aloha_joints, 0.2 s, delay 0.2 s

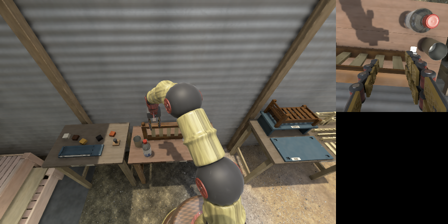R joints -16 31 22 78 0 47 14, 670 182 283, 1 1 -100, -3 100 1, 46. Torso joints 261. Camera 58 182 1082, 67 -11 -73, -15 -99 0
[-0.274, 0.548, 0.390, 1.369, 0.005, 0.815, 0.236, 0.35, 0.261]

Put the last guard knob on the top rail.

[-0.148, 0.488, 0.474, 1.492, 0.010, 0.672, -0.064, 0.35, 0.260]
